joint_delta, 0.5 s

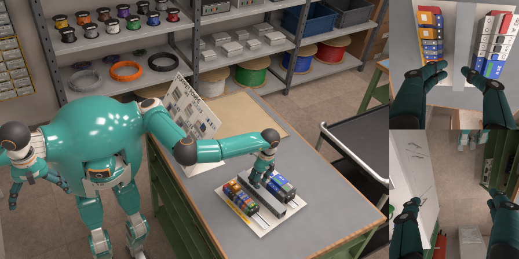R joints 142 78 -75 99 129 -115 -28, 377 -225 386, 0 0 -100, 0 100 0, 126, tips 0 -75 146, 12 74 147, -12 74 147. L joints 121 21 108 90 77 87 16, 439 530 122, 0 0 -100, -17 99 0, 25, tips 0 22 146, 12 -20 147, -12 -20 147. Torso joints 439. Base. Camera 1123 -131 1215, -66 35 -67, 45 89 2

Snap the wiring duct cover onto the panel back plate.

R499500500500500501500500 L585306492606475540598565t500532500i500467500m500467500 B500500500
